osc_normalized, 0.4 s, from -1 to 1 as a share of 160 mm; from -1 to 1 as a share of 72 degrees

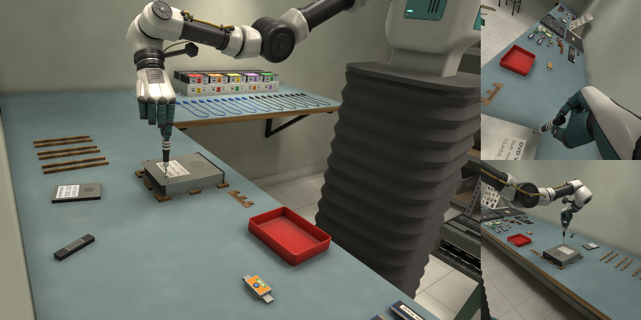R 586 -284 965, -3 5 -100, 36 93 4, 4, tips 15 33 124, 16 60 125, 7 44 67, -9 40 59, -20 38 54. Base. Camera 978 338 1226, -66 -64 -40, -72 68 9

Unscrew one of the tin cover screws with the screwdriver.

[-0.017, -0.011, 0.022, -0.002, 0.003, -0.389, 1.00, 0.000, 0.000, 0.000, 0.000, 0.000, 0.000, 0.000, 0.000, 0.000, 0.000, 0.000, 0.000, 0.000, 0.000, 0.000, 0.000, 0.000, 0.000]
